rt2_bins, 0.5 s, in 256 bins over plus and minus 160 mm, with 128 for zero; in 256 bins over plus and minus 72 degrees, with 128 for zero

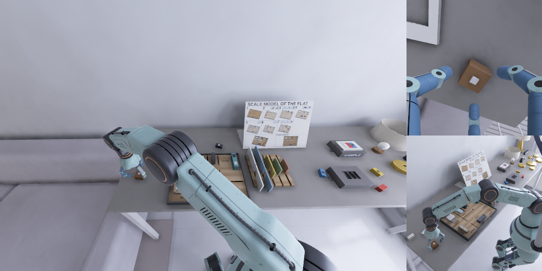R 539 367 51, 1 0 -100, -91 42 -1, 73, tips 0 -44 147, 39 22 146, -39 22 147. Base. Camera 50 181 693, 67 -26 -69, -36 -93 0

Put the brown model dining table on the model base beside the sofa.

0 128 128 110 128 128 127 157 128 134 128 125 125 128 131 125 128 128 128 128
